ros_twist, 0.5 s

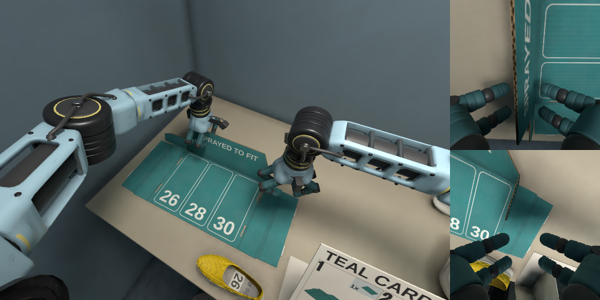R 409 -97 140, 0 0 -100, 13 -99 0, 37, tips 19 -27 111, 19 26 110, -19 26 110, -19 -26 111. L 601 157 66, 0 0 -100, -95 32 0, 37, tips 19 27 111, 19 -26 111, -19 -26 111, -19 26 111. Base. Head 9 52. Camera 129 11 644, 60 9 -79, 15 -99 0

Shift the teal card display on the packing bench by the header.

right_twist: {linear: {x: 0.002, y: 0.002, z: 0.001}, angular: {x: 0.00, y: 0.00, z: 0.00}}
right_gripper: {position: 0.037}
right_thumb: {thumb_x: 0.000, thumb_y: 0.000, thumb_z: 0.000}
right_index: {index_x: 0.000, index_y: 0.000, index_z: 0.000}
right_middle: {middle_x: 0.000, middle_y: 0.000, middle_z: 0.000}
right_ring: {ring_x: 0.000, ring_y: 0.000, ring_z: 0.000}
left_twist: {linear: {x: -0.001, y: 0.003, z: 0.000}, angular: {x: 0.00, y: 0.00, z: 0.00}}
left_gripper: {position: 0.034}
left_thumb: {thumb_x: 0.000, thumb_y: -0.006, thumb_z: -0.004}
left_index: {index_x: 0.000, index_y: 0.006, index_z: -0.004}
left_middle: {middle_x: 0.000, middle_y: 0.007, middle_z: -0.004}
left_ring: {ring_x: 0.000, ring_y: -0.006, ring_z: -0.003}
cmd_vel: {linear: {x: 0.000, y: 0.000}, angular: {z: 0.000}}
head: {pan: 0.00, tilt: 0.00}
